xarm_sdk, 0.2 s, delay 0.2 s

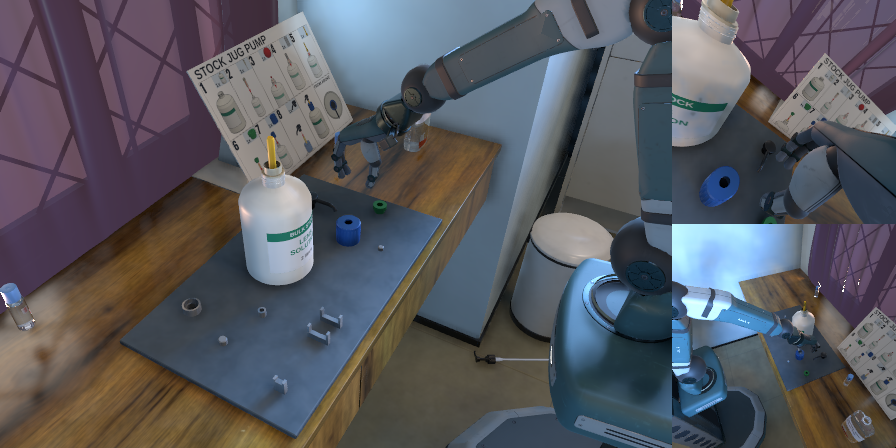R 554 -121 129, 2 0 -100, 96 -27 2, 44, tips 15 17 125, 24 76 126, 6 76 125. Base. Camera 251 712 721, 30 -72 -63, -92 -38 0
arm.set_servo_cartesian([553.6, -120.9, 129.4, 179.1, -0.2, 74.3])
arm.set_gripper_position(389)
arm.move_thumb(14.8, 17.0, 124.8)
arm.move_index(23.6, 76.2, 125.7)
arm.move_middle(5.9, 75.8, 125.4)
base.move(0.0, 0.0, 0.0)

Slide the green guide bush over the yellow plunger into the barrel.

arm.set_servo_cartesian([522.9, -181.8, 65.0, 180.1, 0.0, 66.7])
arm.move_thumb(14.9, 17.0, 124.8)
arm.move_index(23.6, 76.3, 125.7)
arm.move_middle(5.9, 75.3, 125.3)
base.move(-0.2, 0.0, 0.0)
